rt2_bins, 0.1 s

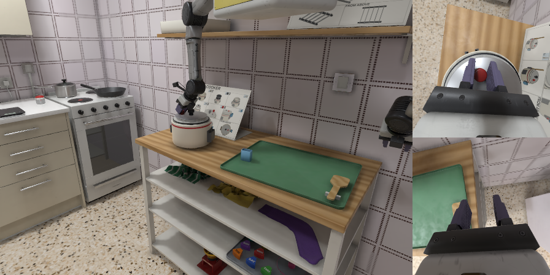R 437 -145 1068, 62 34 -71, 48 -88 -1, 45. L -46 661 1032, -29 57 -77, 89 45 0, 25. Base. Camera -420 -624 1372, 35 87 -35, 93 -37 0

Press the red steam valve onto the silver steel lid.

0 128 128 128 128 128 128 132 128 128 130 128 128 128 255 128 128 128
